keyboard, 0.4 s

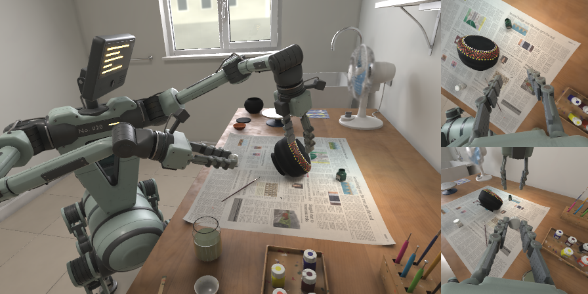R -7 301 597, 82 42 38, 32 21 -92, 26. L 203 310 697, 24 94 23, 50 8 -86, 58. Camera 1283, -3 41 91, 100 6 0

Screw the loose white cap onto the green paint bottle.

R> d2 f12 s1 k14 q7 j2 x10 L> d43 f45 w20 i9 q3 l13
